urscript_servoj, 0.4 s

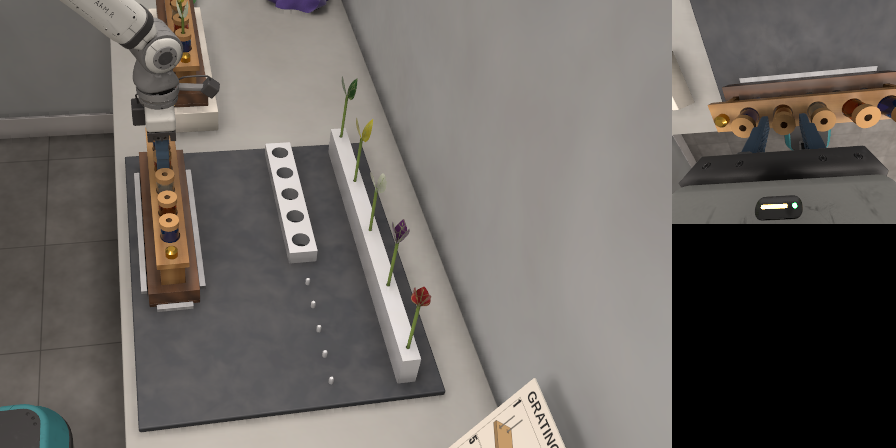R joints -22 27 114 0 39 22, 504 181 145, 0 0 -100, 0 -100 0, 43. Torso joints 562. Base. Camera 481 -999 1154, 21 68 -70, 98 -20 9
servoj([-0.3871, 0.4745, 1.9839, -0.0008, 0.6810, 0.3865])
rq_move(156)
set_torso([0.562])
set_base([0.000, 0.000, 0.0000])

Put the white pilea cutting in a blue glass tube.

servoj([-0.3783, 0.4481, 1.9540, -0.0331, 0.6972, 0.4456])
rq_move(204)
